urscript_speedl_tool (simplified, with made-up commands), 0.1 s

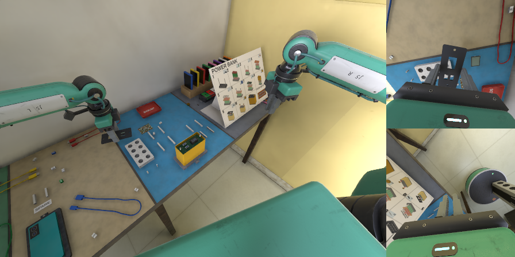R 285 346 425, 0 100 0, 20 0 -98, 11. L -319 458 400, 0 100 0, -34 0 94, 53. Base. Camera 559, 0 73 68, 100 0 0

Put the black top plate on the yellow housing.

right: speedl(in_tool([0.000, 0.000, 0.000, 0.00, 0.00, 0.00]), a=5)
right: rq_move(229)
left: speedl(in_tool([-0.070, -0.031, -0.016, 0.02, -0.04, 0.69]), a=5)
left: rq_move(142)
set_base([0.000, 0.000, 0.00])
